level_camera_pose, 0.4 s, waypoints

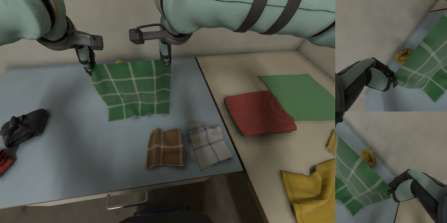R 1 240 335, 0 100 -1, -15 1 99, 0, tips 10 42 101, 18 43 104, 1 46 105. L -203 240 308, -11 99 -2, 14 0 -99, 0, tips 13 -39 102, 18 -45 104, 3 -42 103. Base. Head -5 38. Camera 567, 2 82 58, 100 -3 0
R500560334500600499485501599000t500500500i500500500m500500500 L449560327489599498514500401000t500500500i500500500m500500500 B500500500 E500500

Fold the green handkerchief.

R499567340500600500486500599000t507521487i499484491m503490495 L448567333487599498514500401000t504475485i498517491m501505497 B500500499
